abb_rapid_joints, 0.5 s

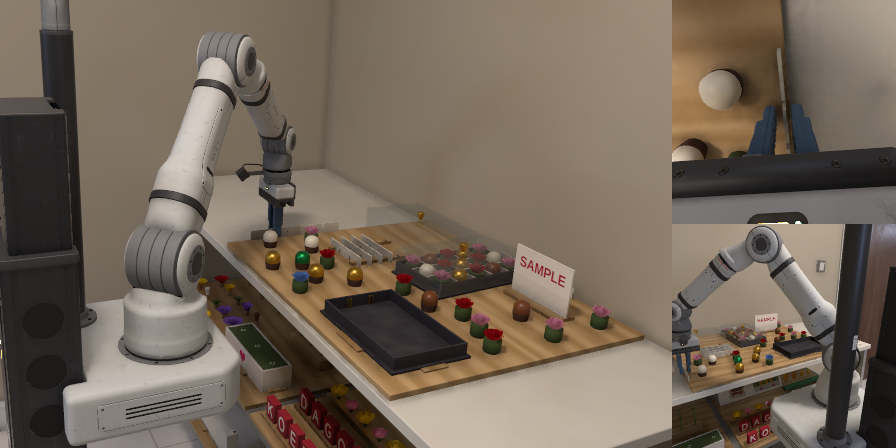R joints -46 33 98 0 49 46, 443 401 814, 0 0 -100, 0 100 0, 16. Torso joints 362. Base. Camera -264 -1177 1404, 46 83 -31, 88 -47 6
MoveAbsJ [-46.3,32.6,97.8,0.1,49.4,46.3], vmax, fine, tool0;
g_MoveTo 15.6;
Set_torso [362.1];
Set_base [0.0,0.0,0.0];

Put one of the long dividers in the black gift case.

MoveAbsJ [-46.3,32.6,97.8,0.1,49.3,46.3], vmax, fine, tool0;
g_MoveTo 0.0;
